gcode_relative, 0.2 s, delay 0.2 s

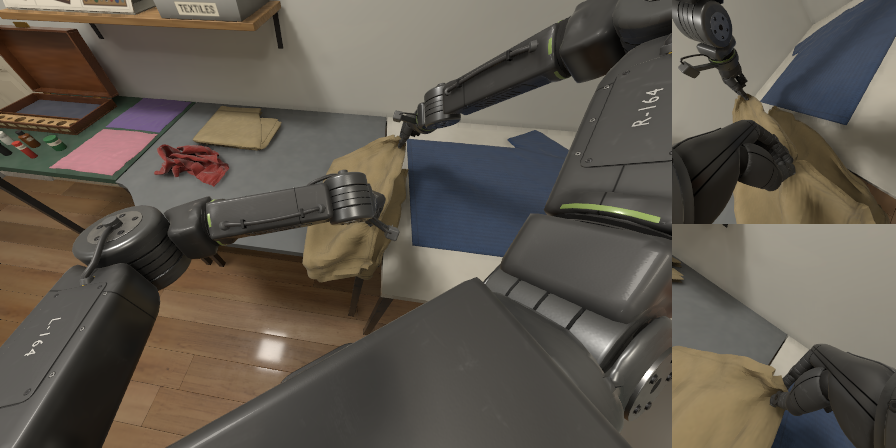R 556 -457 137, 17 10 -98, 83 -56 9, 0, tips 13 31 105, 14 43 105, 5 38 52, -9 36 47, -18 35 43. L 361 -242 109, 2 -3 -100, -56 83 -4, 0, tips 15 -38 102, 17 -49 104, 7 -45 106, -11 -42 102, -23 -44 92. Base. Head -26 54. Camera 119 -34 536, 52 -25 -82, -44 -90 0

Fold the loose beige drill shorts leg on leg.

T1 G91 G1 X0.0 Y0.2 Z0.4
T2 G91 G1 X0.0 Y0.0 Z0.0 A0.0 B0.0 C0.0 S0.3
